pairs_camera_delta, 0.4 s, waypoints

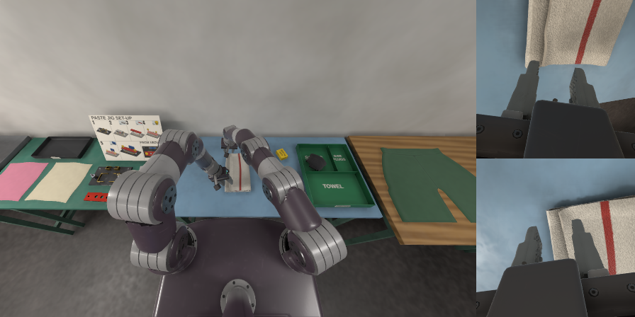R -59 -52 1001, -10 35 93, 100 4 9, 38. L -60 131 872, 37 52 77, 93 -21 -31, 38. Base. Head 0 56. Camera 878, 0 -56 -83

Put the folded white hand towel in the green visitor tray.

R: position x=+1 y=-1 z=+2 rotation rx=-0.1 ry=+0.0 rz=+0.0 | L: position x=+1 y=-1 z=+2 rotation rx=-0.2 ry=+0.0 rz=+0.1 | head pan=+0.1 tilt=+0.1
